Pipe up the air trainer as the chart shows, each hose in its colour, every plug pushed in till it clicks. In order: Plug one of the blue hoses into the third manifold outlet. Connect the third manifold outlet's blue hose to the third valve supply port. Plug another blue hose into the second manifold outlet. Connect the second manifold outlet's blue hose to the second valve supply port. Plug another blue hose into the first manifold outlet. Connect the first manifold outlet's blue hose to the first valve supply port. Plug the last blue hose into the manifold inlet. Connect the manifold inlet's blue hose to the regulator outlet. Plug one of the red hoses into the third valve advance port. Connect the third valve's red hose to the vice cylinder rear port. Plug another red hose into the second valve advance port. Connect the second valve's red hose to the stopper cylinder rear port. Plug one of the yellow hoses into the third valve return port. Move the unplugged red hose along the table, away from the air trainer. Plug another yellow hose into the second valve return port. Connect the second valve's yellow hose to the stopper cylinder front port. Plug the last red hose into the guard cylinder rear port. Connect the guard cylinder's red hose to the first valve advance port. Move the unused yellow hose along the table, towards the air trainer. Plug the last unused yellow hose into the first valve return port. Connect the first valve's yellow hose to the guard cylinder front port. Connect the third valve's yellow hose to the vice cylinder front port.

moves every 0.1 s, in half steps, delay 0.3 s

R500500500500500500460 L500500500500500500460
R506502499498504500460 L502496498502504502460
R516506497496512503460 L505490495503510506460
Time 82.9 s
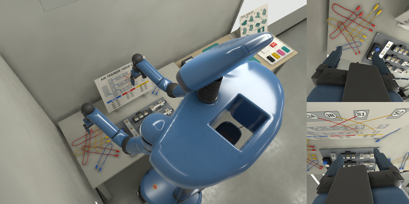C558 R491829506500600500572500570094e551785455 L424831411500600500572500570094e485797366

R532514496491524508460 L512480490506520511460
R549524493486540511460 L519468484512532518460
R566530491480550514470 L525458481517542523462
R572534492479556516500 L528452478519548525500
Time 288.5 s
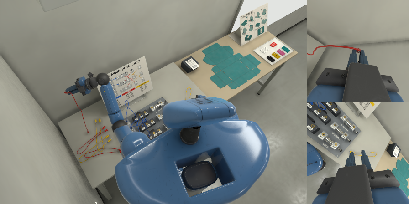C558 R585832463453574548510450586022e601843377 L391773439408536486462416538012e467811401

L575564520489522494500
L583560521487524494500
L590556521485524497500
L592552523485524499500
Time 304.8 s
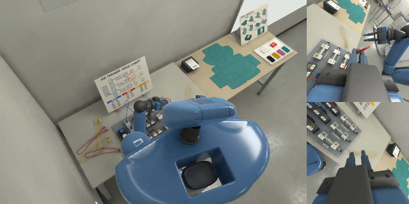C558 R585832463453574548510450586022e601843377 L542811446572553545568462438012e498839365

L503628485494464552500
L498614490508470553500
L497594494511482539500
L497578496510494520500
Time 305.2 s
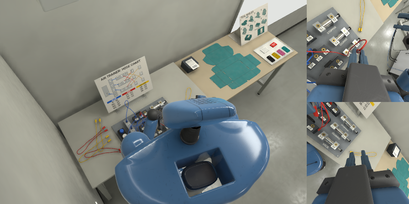C558 R585832463453574548510450586022e601843377 L546844441542579544590470469012e501842352

L498560498506498509500
L498544500
L500528500
L502516500
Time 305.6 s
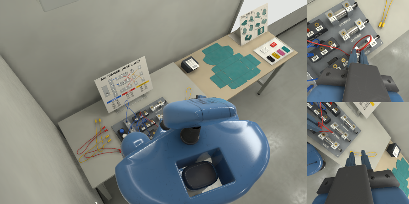C558 R585832463453574548510450586022e601843377 L546866439510584553598499483012e500843344

hold
L500500500
hold
hold
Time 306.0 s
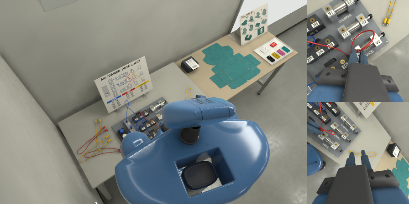C558 R585832463453574548510450586022e601843377 L545873439509584554599501483012e499843342

hold
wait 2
L500506500504500499500
L502512500506500499500
L500514500
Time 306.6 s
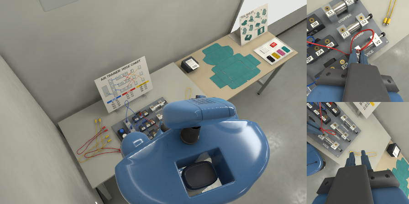C558 R585832463453574548510450586022e601843377 L545873439509584554599500483012e499843342

L500512500502500500500
L500512500
L500512500
L498510498
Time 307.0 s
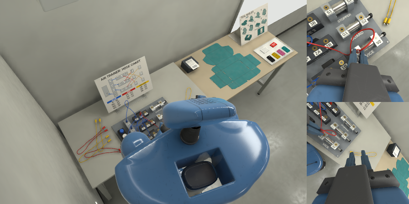C558 R585832463453574548510450586022e601843377 L546876439509582556599500483012e498843340

hold
hold
L498514498
L497522496
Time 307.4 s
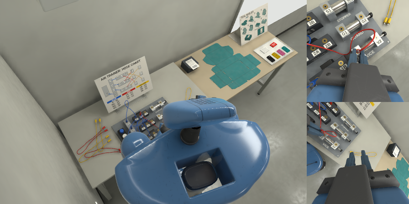C558 R585832462453574548510450586022e601843377 L546877439510581557599500483012e498843339

L497526496
L497528496
L498518498
L498506500
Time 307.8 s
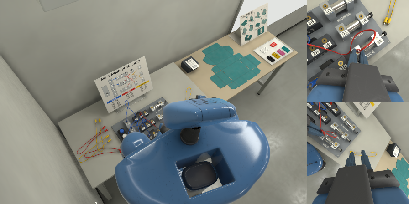C558 R585831462453574548510450586022e601843377 L546877439510580559599500483012e498843339

L498500500
L498500500498500500500
hold
hold
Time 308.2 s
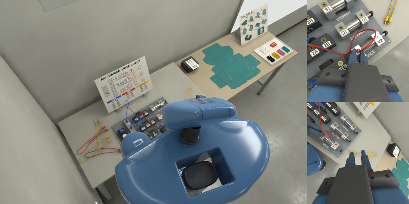C558 R585832463453574548510450586022e601843377 L546878439510582557599500483012e498843339

L498500500500500500510
hold
hold
hold
hold
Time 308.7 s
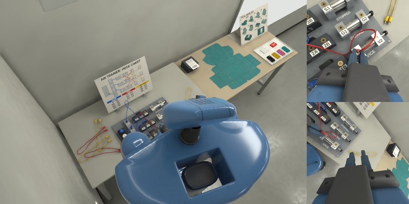C558 R585832463453574548510450586022e601843378 L546878439510582557599500483012e498843339

hold
hold
L501494496
L500486490498500500500
L497476482490500502500
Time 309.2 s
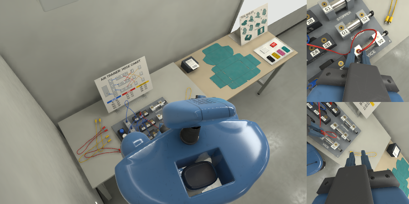C558 R585832463453574548510450586022e601843377 L545878439510582557599500483022e498843339

L496466478480500504500
L495454476471500506500
L497444476464500505500
L501436482469500500500
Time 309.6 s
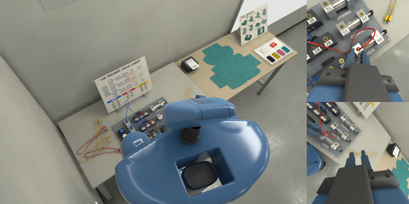C558 R585832463453574548510450586022e601843377 L545875437509584554599500483022e498843339

L502430489479500488500
L507430495485500462500
L513428495488498439500
L514424497493498432500
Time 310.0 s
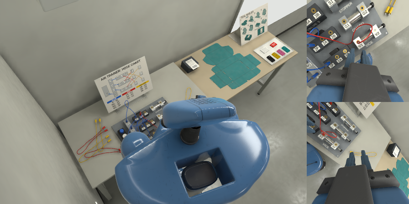C558 R585832463453574548510450586022e601843377 L545864432508594534599498483022e504842349

L514420499496496436500
L511412502497492442500
L504406501498490445500
L486410501499488451500
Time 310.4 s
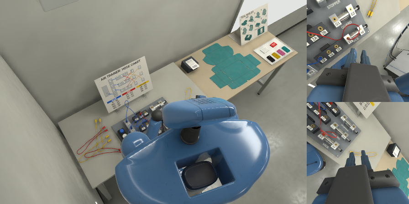C558 R585832463453574548510450586022e601843377 L547848431543586526590460485022e502842353

L462424501496484458500
L431452503493480465500
L409482505490474471500
L395512506486466478500
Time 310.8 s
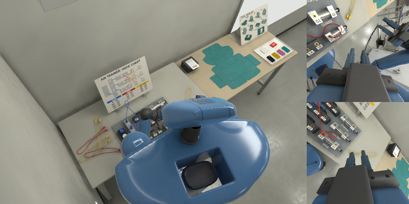C558 R585832463453574548510450586022e601843377 L547828431572563529567427492022e499842353

L385532506480460481500
L381540505476456482500
L379540505475452485500
L377542505473452485500
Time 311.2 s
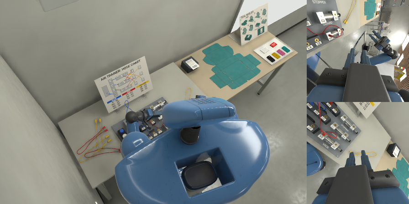C558 R585832463453574548510450586022e601843377 L528823432578549540549414510022e495843346

L377544505472452483500
L377544505474454481500
L376542503475456478500
L376542503475458478500
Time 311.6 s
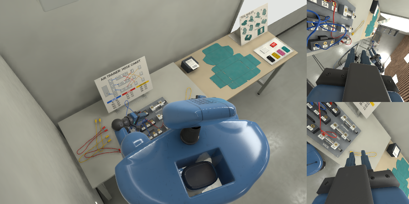C558 R585832463453574548510450586022e601843377 L502831433567548556529413540022e496843340

L376542501475460476500
L376542501475462474500
L378544501474464472500
L382548500470468471500
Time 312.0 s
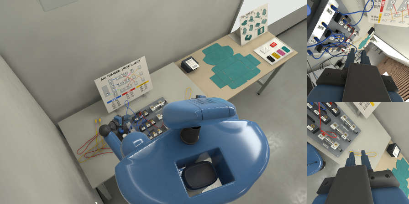C558 R585832463453574548510450586022e601843377 L475840434555549567498420560022e493843342

L388556499466474470500
L406570496459480469500
L426582494455488468511
L452588493452496471500
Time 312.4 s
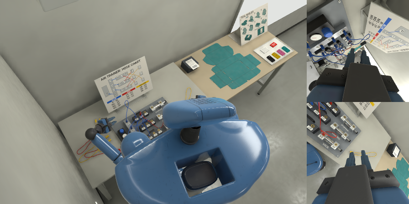C558 R585832463453574548510450586022e601843377 L448849434548552571465437570022e482841348

L476584492450502473500
L492574491457504480500
L498562492469504488500
L501548496482502493500
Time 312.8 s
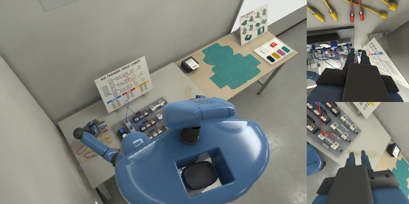C558 R585832463453574548510450586022e601843377 L431866433556560557447473581022e466835357

L502534500
L500522500498500502500
L500514500
hold
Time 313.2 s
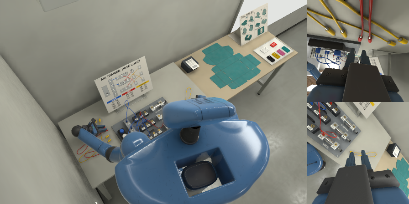C558 R585832463453574548510450586022e601843377 L430881432565564540448500585022e458830364

hold
hold
L500502498502500498491
L500504498505498493500
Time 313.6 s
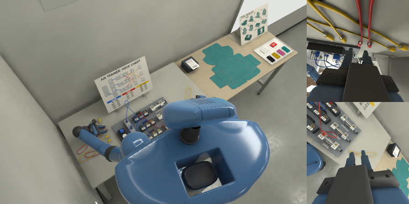C558 R585832463453574548510450586022e601843377 L431884432565565540448500585033e457829365

L500506500506496491500
L500508500508498488500
L500508500508498488500
L500508500506498491500
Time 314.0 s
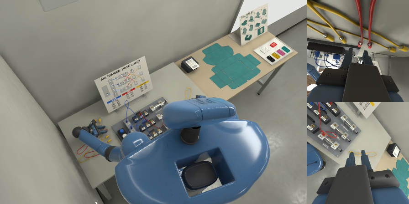C558 R585832463453574548510450586022e601843377 L431885431566563541447500585033e457829365

L500508500
L500510500
L502512500
L502510500
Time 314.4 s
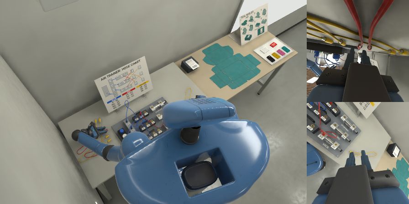C558 R585832463453574548510450586022e601843377 L431887432570555545446500584024e453827365

L500510500
L500508500
hold
hold
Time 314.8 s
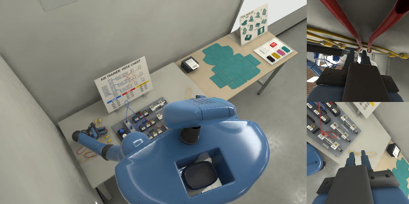C558 R585832463453574548510450586022e601843377 L431889432571554545446500584024e452826366

L500500500500500500476
hold
hold
hold
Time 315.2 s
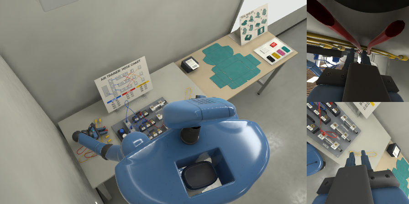C558 R585832463453574548510450586022e601843377 L431890432570554545446500584024e452826366

hold
hold
hold
hold
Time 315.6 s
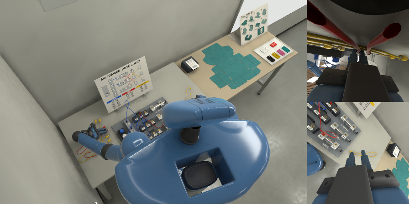C558 R585832463453574548510450586022e601843377 L431890432570554546446500584012e451825367

L500490500
L502478502
L507460505
L509444506502498502500
L508436511514496511500
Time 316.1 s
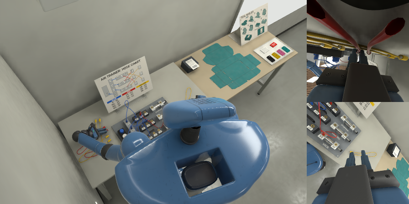C558 R585832463453574548510450586022e601843377 L431889432570554545446500584012e452826366

L509432513527494523500
L511422514536492530500
L516406517541494535500
L522390520542500539500
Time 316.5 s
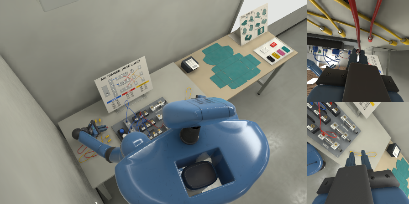C558 R585832463453574548510450586022e601843377 L432878433567556549445494583012e459831362

L530382521540504539500
L534378520536508540500
L536378518534510540500
L540378517531512537500
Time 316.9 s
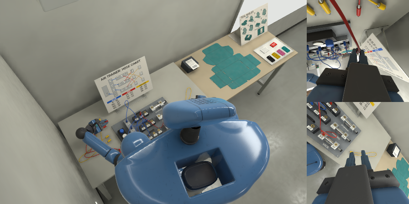C558 R585832463453574548510450586022e601843377 L436858437550555567449457574012e472838354

L542378518529514535500
L546380518529516535500
L554384516526518532500
L564396516523520526500
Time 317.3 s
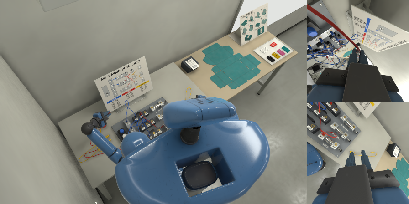C558 R585832463453574548510450586022e601843377 L444832441540550577471427562012e477840353

L576414516518520521500
L590444511511520516500
L599482507507518513500
L603518505500516510500
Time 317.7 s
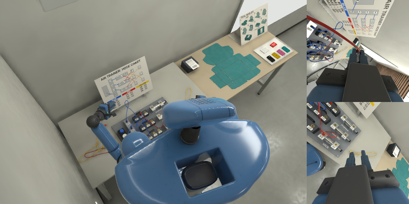C558 R585832463453574548510450586022e601843377 L456807444539544581498412548012e475838359

L602552501492514512500
L595578498487510517500
L585594496480508522500
L576600494473504528500
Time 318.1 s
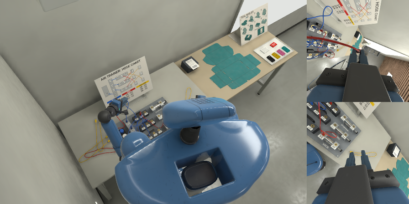C558 R585832463453574548510450586022e601843377 L477802446545544578514411543012e480838361

L566604491468502537500
L555600491466500543500
L543588492466500547500
L529576492469498551500
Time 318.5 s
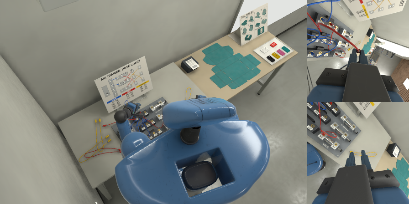C558 R585832463453574548510450586022e601843377 L497821446540562567531422554012e492842353

L519568492474496556500
L511562494478494563500
L505556495481494571500
L503554495488496565500
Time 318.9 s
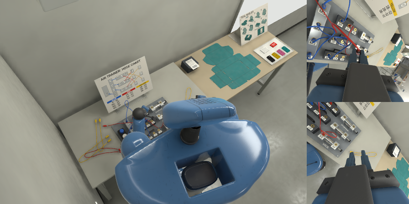C558 R585832463453574548510450586022e601843377 L507842444512586549554453570012e498842354

L506560497494498544500
L506566499498498521500
L504568499
L502562500
